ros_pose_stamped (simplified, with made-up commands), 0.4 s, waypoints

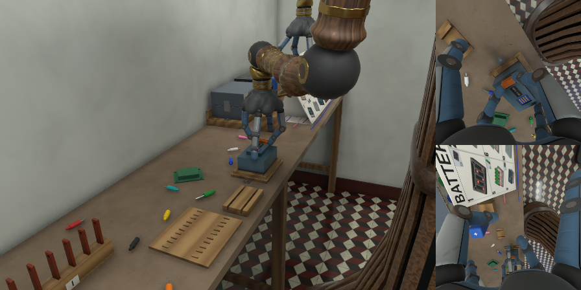R 401 -549 279, 0 0 -100, -63 78 0, 63, tips 0 -42 173, 143 0 160, 0 41 173, -145 0 159. L 415 -158 88, 0 -4 -100, -99 -14 1, 26, tips 0 23 178, 116 0 177, 1 -22 177, -116 0 177. Base. Camera 34 820 513, 46 -80 -39, -88 -47 -5
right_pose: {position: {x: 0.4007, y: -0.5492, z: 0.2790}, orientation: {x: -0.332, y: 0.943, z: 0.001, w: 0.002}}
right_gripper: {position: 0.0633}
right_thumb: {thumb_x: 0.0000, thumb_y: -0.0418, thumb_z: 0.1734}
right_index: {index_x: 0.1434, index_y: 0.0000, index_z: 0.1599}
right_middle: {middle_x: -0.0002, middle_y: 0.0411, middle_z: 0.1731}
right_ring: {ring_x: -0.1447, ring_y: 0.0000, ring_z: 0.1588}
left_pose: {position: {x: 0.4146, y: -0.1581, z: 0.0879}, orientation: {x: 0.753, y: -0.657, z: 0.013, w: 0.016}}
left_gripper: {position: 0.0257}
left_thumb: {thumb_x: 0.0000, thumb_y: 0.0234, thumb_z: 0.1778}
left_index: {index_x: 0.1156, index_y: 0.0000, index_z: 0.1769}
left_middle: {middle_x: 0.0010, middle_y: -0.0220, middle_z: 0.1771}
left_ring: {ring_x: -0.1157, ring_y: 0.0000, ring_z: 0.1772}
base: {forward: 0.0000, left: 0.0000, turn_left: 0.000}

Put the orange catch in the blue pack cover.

right_gripper: {position: 0.0642}
right_index: {index_x: 0.1463, index_y: 0.0000, index_z: 0.1572}
right_middle: {middle_x: -0.0002, middle_y: 0.0415, middle_z: 0.1732}
right_ring: {ring_x: -0.1460, ring_y: 0.0000, ring_z: 0.1573}
left_pose: {position: {x: 0.4147, y: -0.1580, z: 0.0875}, orientation: {x: 0.754, y: -0.657, z: 0.013, w: 0.016}}
left_gripper: {position: 0.0316}
left_thumb: {thumb_x: 0.0000, thumb_y: 0.0265, thumb_z: 0.1772}
left_index: {index_x: 0.1152, index_y: 0.0000, index_z: 0.1770}
left_middle: {middle_x: 0.0008, middle_y: -0.0255, middle_z: 0.1771}
left_ring: {ring_x: -0.1160, ring_y: 0.0000, ring_z: 0.1768}
base: {forward: 0.0001, left: 0.0000, turn_left: 0.000}
